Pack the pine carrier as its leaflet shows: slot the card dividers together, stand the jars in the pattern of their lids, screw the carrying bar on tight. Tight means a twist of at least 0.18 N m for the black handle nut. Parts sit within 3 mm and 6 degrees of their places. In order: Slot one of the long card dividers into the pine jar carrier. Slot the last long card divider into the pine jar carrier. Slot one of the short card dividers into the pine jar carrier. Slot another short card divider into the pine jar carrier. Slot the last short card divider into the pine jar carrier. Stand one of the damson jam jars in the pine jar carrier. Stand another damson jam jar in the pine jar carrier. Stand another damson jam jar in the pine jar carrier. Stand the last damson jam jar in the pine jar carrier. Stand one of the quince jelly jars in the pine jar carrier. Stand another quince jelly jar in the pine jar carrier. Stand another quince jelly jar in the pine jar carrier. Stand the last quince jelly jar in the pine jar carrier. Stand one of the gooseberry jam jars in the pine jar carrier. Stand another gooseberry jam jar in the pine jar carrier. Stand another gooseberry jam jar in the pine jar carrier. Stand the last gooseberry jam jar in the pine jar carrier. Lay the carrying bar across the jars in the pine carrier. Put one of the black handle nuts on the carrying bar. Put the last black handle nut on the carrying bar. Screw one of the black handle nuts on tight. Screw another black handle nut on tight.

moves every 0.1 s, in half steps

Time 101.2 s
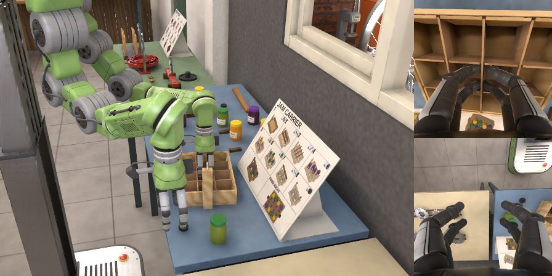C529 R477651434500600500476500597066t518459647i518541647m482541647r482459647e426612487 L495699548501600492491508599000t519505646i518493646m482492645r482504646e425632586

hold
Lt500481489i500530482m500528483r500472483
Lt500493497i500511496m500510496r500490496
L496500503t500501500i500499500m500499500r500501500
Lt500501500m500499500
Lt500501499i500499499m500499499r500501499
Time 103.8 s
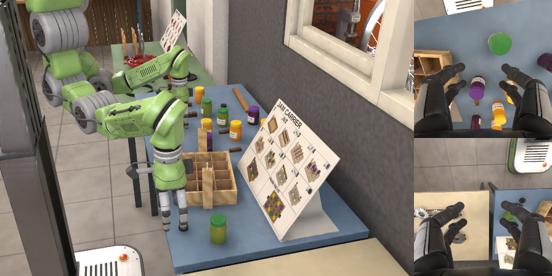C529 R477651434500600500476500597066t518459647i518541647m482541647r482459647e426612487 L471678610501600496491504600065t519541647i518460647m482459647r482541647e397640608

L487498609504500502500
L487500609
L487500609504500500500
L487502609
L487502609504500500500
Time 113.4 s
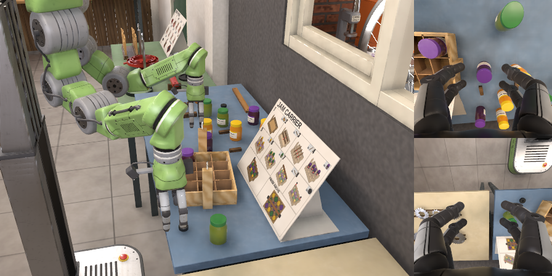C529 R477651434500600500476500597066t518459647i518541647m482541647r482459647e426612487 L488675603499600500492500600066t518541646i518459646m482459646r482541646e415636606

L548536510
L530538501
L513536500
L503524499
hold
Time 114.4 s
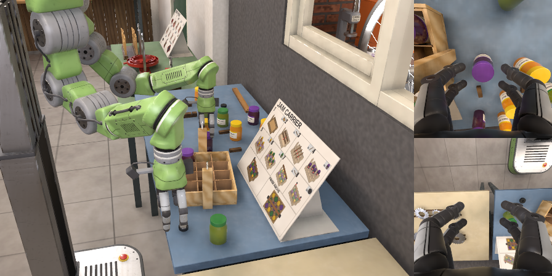C529 R477651434500600500476500597066t518459647i518541647m482541647r482459647e426612487 L496688604500600500492500600060t518538647i518462646m482462646r482538646e419637606

L497526501t500488500i500512500m500512500r500488500
L497518501t500488500i500512500m500512500r500488500
L497508501t500498500i500502500m500501500r500499500
Lt500492498i500512497m500512497r500488497
L497500501t500483494i500524491m500524491r500476491
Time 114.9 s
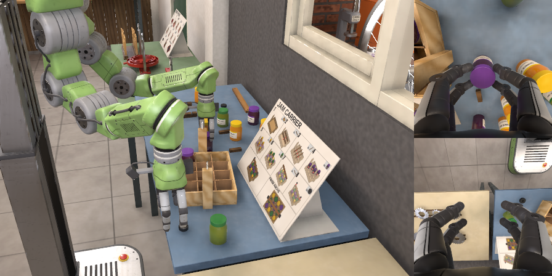C529 R477651434500600500476500597066t518459647i518541647m482541647r482459647e426612487 L495692604500600500492500600033t518524646i518475646m482475646r482525646e419638606

Lt500482494i500525491m500525491r500475491
L497498501t500483493i500524490m500523491r500477491
L497492501i500525490m500523491r500477491
L497486501t500484494i500523491m500522492r500478492
L499474502i500524490m500523491r500477491
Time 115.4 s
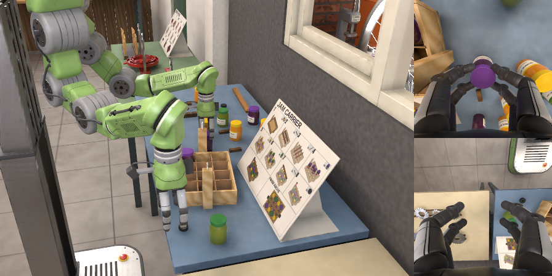C529 R477651434500600500476500597066t518459647i518541647m482541647r482459647e426612487 L495691604500600500492500600027t519521645i518478645m482479645r482521645e418638606

L497468501t499486495i500522492m500521493r500480493
L497468501t499485495i500524491m500522492r500478492
L497474501t499483493i500526489m500525490r500475490
L499484502t499480492i500528488m500527488r500473488
Li500529487m500528487r500472487
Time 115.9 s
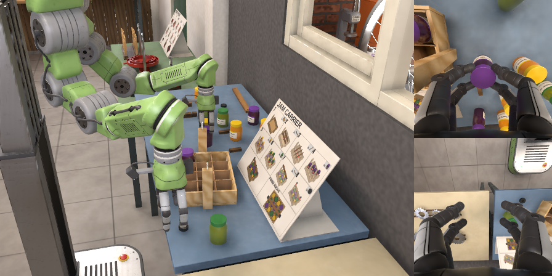C529 R477651434500600500476500597066t518459647i518541647m482541647r482459647e426612487 L495685604500600500492500600027t519521646i518479645m482479645r482521645e419637606

Li500528488m500527488r500473488
hold
L497492501t499481493i500527489m500526489r500474489
L501472498
L505450494
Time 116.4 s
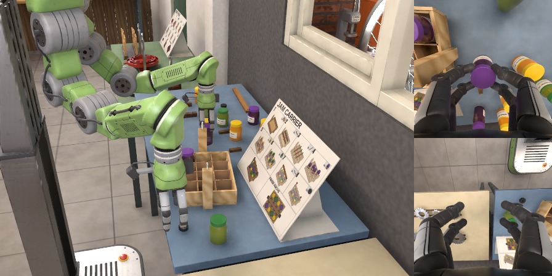C529 R477651434500600500476500597066t518459647i518541647m482541647r482459647e426612487 L496681604500600500492500600027t519521646i518479645m482479645r482521645e420636606

L516442481t500482492i500526489m500525489r500475489
L526446468t500483493m500524490r500476490
L538452449i500525490
L545454431
L536464415
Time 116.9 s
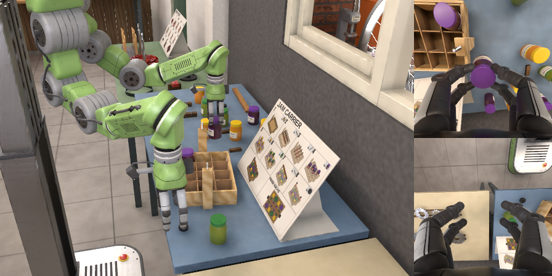C529 R477651434500600500476500597066t518459647i518541647m482541647r482459647e426612487 L505668590500600501492499600026t519521646i518478646m482479645r482521645e430628601

L521470406
L497476405
L475478410
L458482413
L449488417
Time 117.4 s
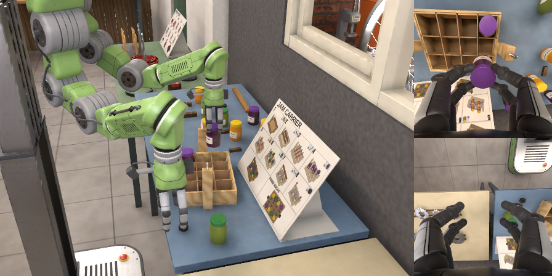C529 R477651434500600500476500597066t518459647i518541647m482541647r482459647e426612487 L501663565500600501492499600026t519521646i518478646m482479645r482521645e432624590

L453496433
L464504449
L477518469
L489526486
L493518497
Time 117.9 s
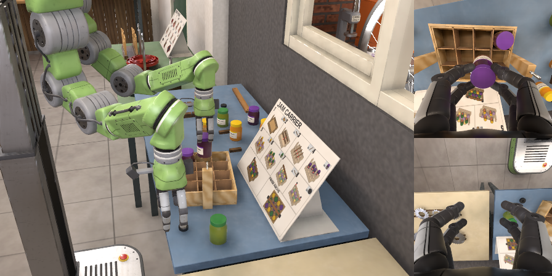C529 R477651434500600500476500597066t518459647i518541647m482541647r482459647e426612487 L494668555500600501492499600026t519521646i518478646m482479645r482521645e427627586

hold
hold
Lt499483493i501525490m501523490r501477490
L497498501i501525490m501523490r501477490
L497508501i501525490m501523490r501476490
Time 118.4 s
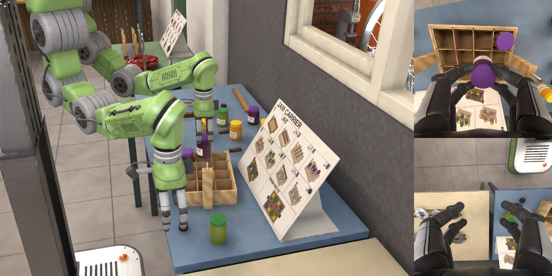C529 R477651434500600500476500597066t518459647i518541647m482541647r482459647e426612487 L494668555500600500492500600027t519521646i518478646m482479645r482521645e427628586

L497520501i501525489m501524490r501476490
L496536503498500499500i501525489m501524490r501476490
L496546503i501525490m501524490r501476490
L496550503i501525490m501524490r501476490
L497546501i501525490m501524490r501476490
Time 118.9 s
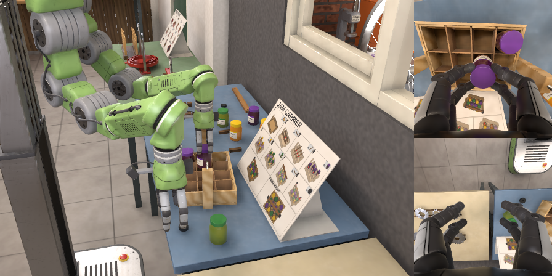C529 R477651434500600500476500597066t518459647i518541647m482541647r482459647e426612487 L494680555500600500492500600027t519521646i518478646m482479645r482521645e425631587

L497542501i501525489m501524490r501476490
L497538501i501525489m501524490r501476490
L497532501i502525490m502524490r502476490
L497524501t499483493i502525490m502524490r502476490
L496516503i502525490m502524490r502476490
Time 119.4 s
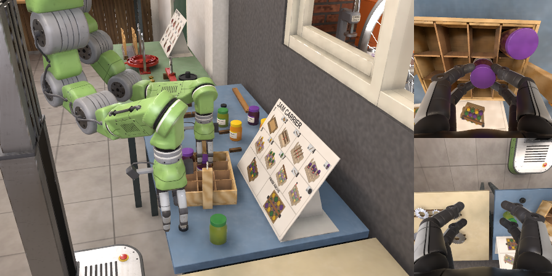C529 R477651434500600500476500597066t518459647i518541647m482541647r482459647e426612487 L494689555500600500492500600027t519521646i518478646m482479645r482521645e424633587

L496508503i502525489m502524490r502476490
Li502525489m502524490r502476490
L497498501i502525490m502524490r502476490
Li502525490m502524490r502476490
Li502525490m502524490r502476490
Lt499487495i501519493m501518493r501482493
Lt500496498i500507498m500507498r500494498
Lt500501500i500499500m500499500r500501500
Lt500501500i500499500m500499500r500501500
Lt500501500i500499500m500499500r500501500
Lt500502500i500498500m500498500r500502500
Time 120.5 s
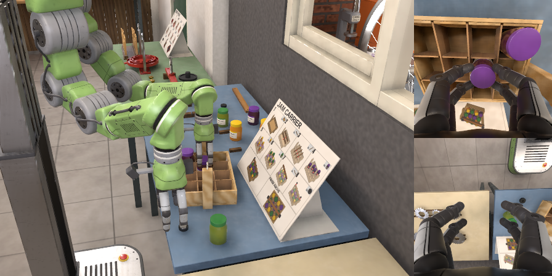C529 R477651434500600500476500597066t518459647i518541647m482541647r482459647e426612487 L494690555500600500492500600032t519524646i518476646m482477646r482523646e424633587

L499494502t500506500i500495500m500494500r500506500
L497474501t499513500i500487500m500486500r500513500
L498452504t499516500i500483500m500483500r500516500
L504440506t500511501i500488501m500488501r500512501
L514436513
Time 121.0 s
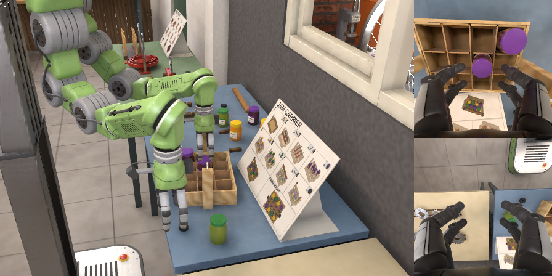C529 R477651434500600500476500597066t518459647i518541647m482541647r482459647e426612487 L495680556501600499492501600065t519540647i518460647m482460646r482540646e425632587

L530438526t500501500
L543448539
L546460556
L539468570
L522482584
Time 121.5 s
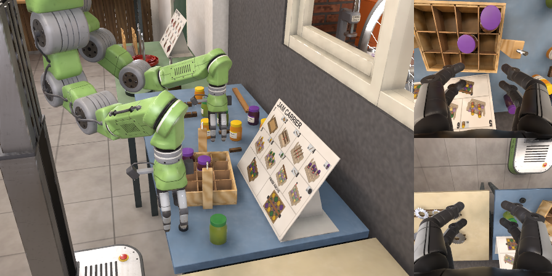C529 R477651434500600500476500597066t518459647i518541647m482541647r482459647e426612487 L506669569500600499492501600066t518541646i518459647m482459647r482541647e433625590

L508494595
L497506603
L493510606
L489514606502500501500
L486514607
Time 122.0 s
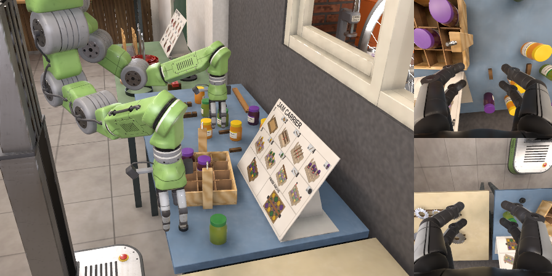C529 R477651434500600500476500597066t518459647i518541647m482541647r482459647e426612487 L506671597500600499492501600066t518541646i518459647m482459647r482541647e432628602

L486514607
L484516606
L484516608
L482516607
L483514603
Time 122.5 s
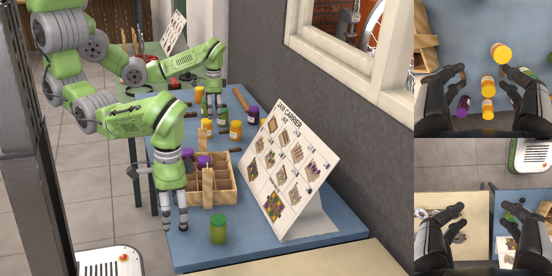C529 R477651434500600500476500597066t518459647i518541647m482541647r482459647e426612487 L502676626500600499492501600066t518541646i518459647m482459647r482541647e428630614

L484514597
L487510578
L490508557
L494504530
hold
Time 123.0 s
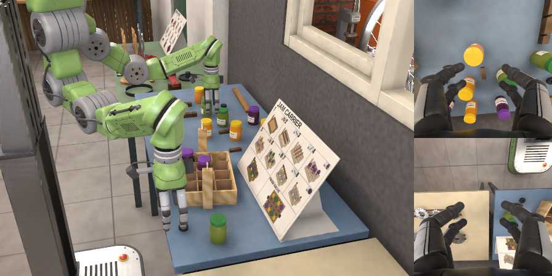C529 R477651434500600500476500597066t518459647i518541647m482541647r482459647e426612487 L501678641500600500492500600066t518541646i518459647m482459647r482541647e427630621

L497498501
hold
B501500500
L497498501 B506498500
B516494500
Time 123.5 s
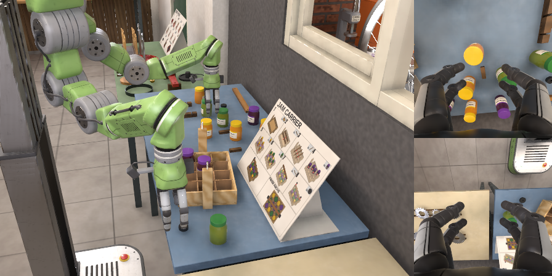C529 R478651434501600500476500597066t518459647i518541647m482541647r482459647e427612487 L501678641500600500492500600066t518541646i518459647m482459647r482541647e428630621

B527491500
B536488500
B543485500
B548483501
B550483501
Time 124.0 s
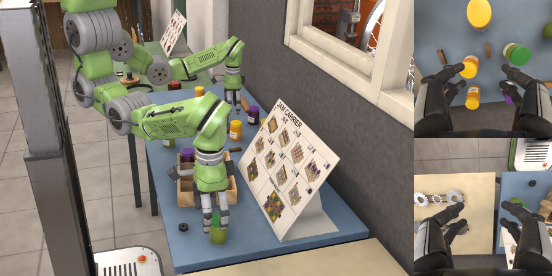C529 R502651432500600500476500597066t518459647i518541647m482541647r482459647e448612485 L525678639500600500492500600066t518541646i518459647m482459647r482541647e449630619

B548483500
B543485500
B536487500
B528491500
B518494500
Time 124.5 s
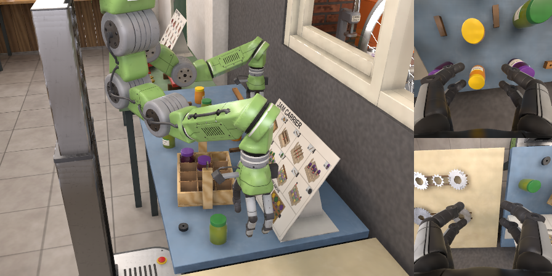C529 R524651430500600500476500597066t518459647i518541647m482541647r482459647e470612483 L546678637500600500492500600066t518541646i518459647m482459647r482541647e471630617

hold
hold
hold
hold
hold
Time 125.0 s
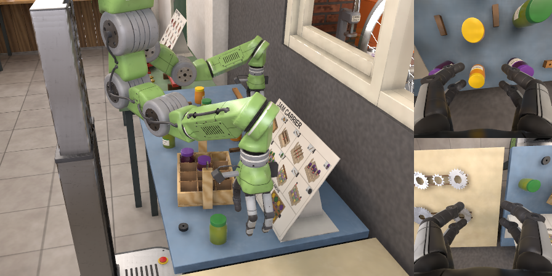C529 R523651430500600500476500597066t518459647i518541647m482541647r482459647e472612483 L546677637500600500492500600066t518541646i518459647m482459647r482541647e473630617

hold
hold
hold
hold
L495496506
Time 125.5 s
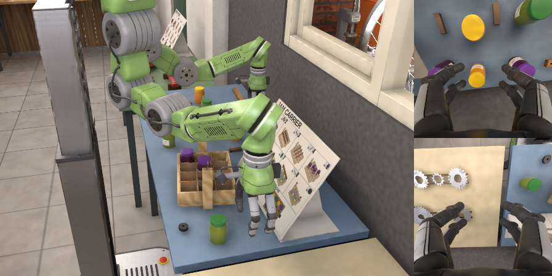C529 R524651430500600500476500597066t518459647i518541647m482541647r482459647e472612483 L547678637500600500492500600066t518541646i518459647m482459647r482541647e474630617

L497498525
L501498549
L504498573
L504498589
L501500589
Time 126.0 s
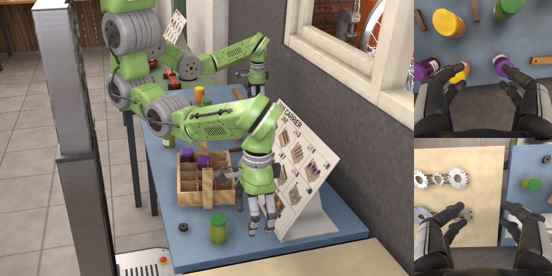C529 R524651430500600500476500597066t518459647i518541647m482541647r482459647e473612483 L548678654500600500492500600066t518541646i518459647m482459647r482541647e477626624

L499502580
L498508559
L499516539
L498526521
L498530508
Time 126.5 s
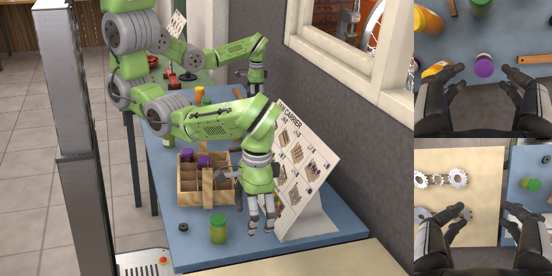C529 R524651430500600500476500597066t518459647i518541647m482541647r482459647e472612483 L548683666500600500492500600066t518541646i518459647m482459647r482541647e480622631

L499520502
hold
hold
hold
hold
hold
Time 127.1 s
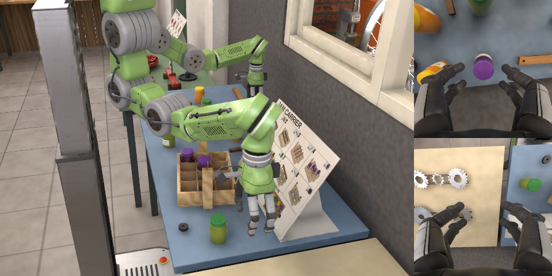C529 R524651430500600500476500597066t518459647i518541647m482541647r482459647e472612483 L549684666500600500492500600066t518541646i518459647m482459647r482541647e479622631

L496498498
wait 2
L497498501
hold
L497502501t500497501i500503500m500503500r500497500
L499514502t500492501i500508500m500508500r500492500
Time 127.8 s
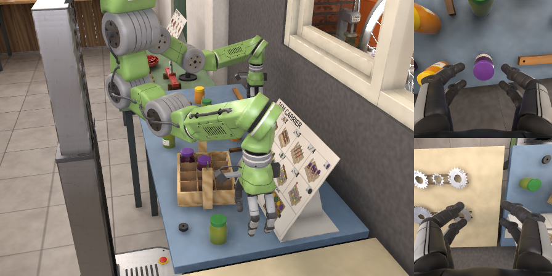C529 R524651430500600500476500597066t518459647i518541647m482541647r482459647e472612483 L548685666500600500492500600063t518539647i518460647m482460647r482539647e479623631

L498526504t500488500i500512500m500512500r500488500
L498532504t500488500i500512500m500512500r500488500
L499528502t500487500i500513500m500512500r500488500
L497518501t500497499i500505499m500505499r500496499
L497508501t500488496i500518495m500518495r500482495
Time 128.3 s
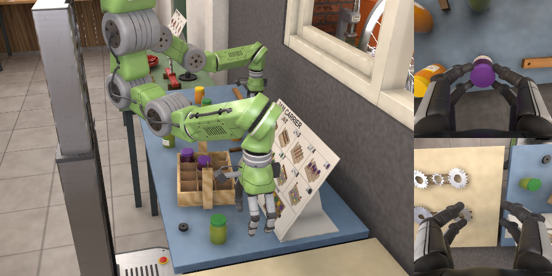C529 R524651430500600500476500597066t518459647i518541647m482541647r482459647e472612483 L549692667500600500492500600033t518524646i518475647m482475646r482524646e480622632

L496504500t500482493i500526490m500526490r500474490
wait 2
Lt500485495i500522492m500521492r500479493
L497494501t500486495i500521492m500520493r500481493
L497486501t499487495i500520492m500519493
L497476501t499487496i500519493r500482494
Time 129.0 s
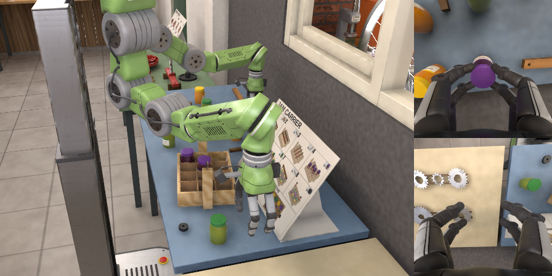C529 R524651430500600500476500597066t518459647i518541647m482541647r482459647e472612483 L548691667500600500492500600027t519521646i518478646m482479646r482521646e480623631

L498468499t499487495i500520492r500481493
L498466499i500520493
L498470499t500485495i500522492m500521492r500479492
L498482499t500483494i500524491m500523491r500477491
Lt500483493i500525490m500524490r500476490
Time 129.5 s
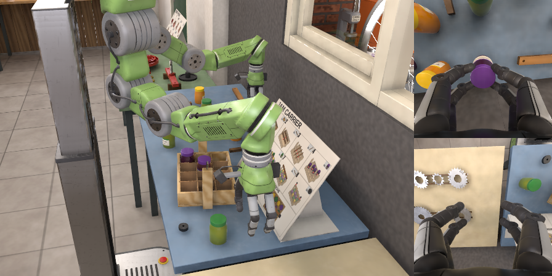C529 R524651430500600500476500597066t518459647i518541647m482541647r482459647e472612483 L548685666500600500492500600027t519521646i518478646m482479646r482521646e479623631

hold
Lt499484494i500524490m500523491r500477491
L497494501m500522491r500478491
L494476495
L492456485
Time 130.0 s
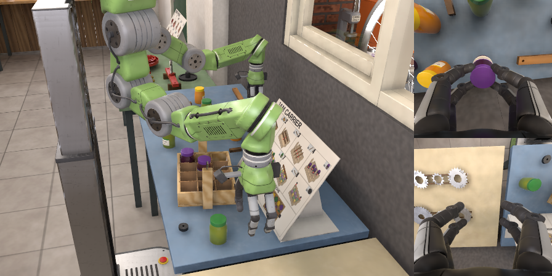C529 R524651430500600500476500597066t518459647i518541647m482541647r482459647e472612483 L548683666500600500492500600027t519521646i518478646m482479646r482521646e479623631

L487450472500506500500
L480456455500512500500i500523491
L473464436500520500500
L469468423499530502500
L464472414499536502500
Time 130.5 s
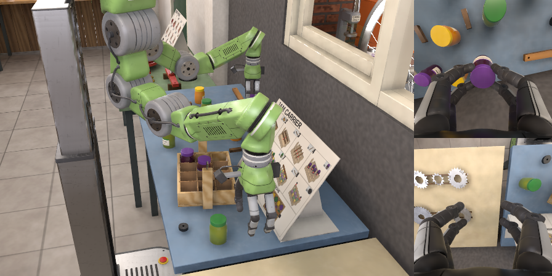C529 R524651430500600500476500597066t518459647i518541647m482541647r482459647e472612483 L543672653501600501507499600027t519521646i518478646m482479646r482521646e473628623

L463474411499538502500
L462478408499538502500
L461480406497538501500
L458484404497538501500t500485494
L456488403499538502500
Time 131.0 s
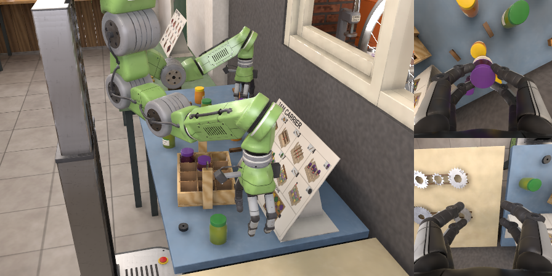C529 R524651430500600500476500597066t518459647i518541647m482541647r482459647e473612483 L533667628501600500540499592027t519521646i518478646m482479646r482521646e461631612

L457490401499538502500
L457492401498538504500
L457492401498538504500
L455492400499538502500
L455492400497538501500
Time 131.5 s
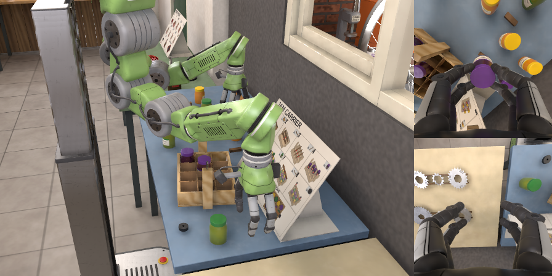C529 R524651430500600500476500597066t518459647i518541647m482541647r482459647e473612483 L522665602500600501569499572027t519521646i518478646m482479646r482521646e449630603

L455492400497538501500
L457492401499538502500
L457492401499538502500
L456494403497538501500
L457494406497538501500
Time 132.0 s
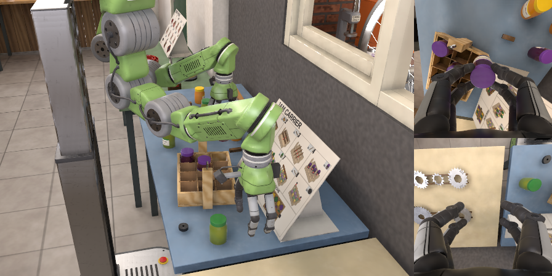C529 R524651430500600500476500597066t518459647i518541647m482541647r482459647e473612483 L510663575500600500590500544027t519521646i518478646m482479646r482521646e442628598

L459496407498538499500
L458498408500536500500
L459498411499536502500
L461498415497534501500
L467504426497524501500
